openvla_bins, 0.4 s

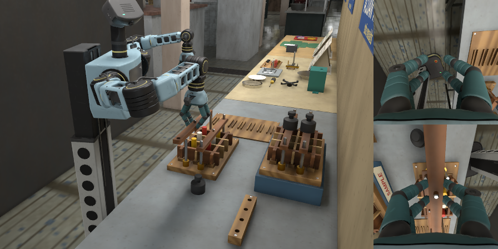R 31 -6 1246, -2 92 39, -92 -17 36, 21, tips 19 -18 130, 19 19 131, -19 19 130, -19 -18 130. L 2 -279 1863, 0 92 40, 89 19 -42, 28, tips 18 22 131, 19 -22 131, -19 -22 131, -19 21 131. Base. Camera 693, 0 -92 -39

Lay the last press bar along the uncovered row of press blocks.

141 103 197 128 128 129 15 128 128 128 128 128 128 128 128 128 128 128 128 128 128 129 128 128 128 64 128 128 128 128 128 128 128 128 128 128 128 128 128 128 128
